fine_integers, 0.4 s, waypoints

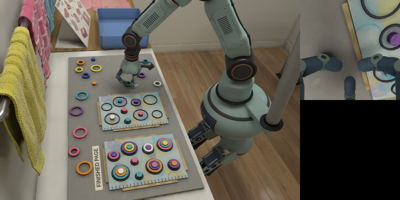R 380 -180 57, 1 1 -100, 78 63 1, 26, tips 0 -21 132, 18 11 133, -18 10 133. Base. Camera 638 716 839, -28 -68 -68, -95 30 9
38037,-18037,5686,13500,28325,156,2583,0,-2121,13205,1810,1074,13278,-1785,1007,13260,0,0,0

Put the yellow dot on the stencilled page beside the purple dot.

38558,-32394,4896,13480,28322,6,2498,0,-2066,13207,1827,998,13266,-1729,1041,13251,-8,-4,0
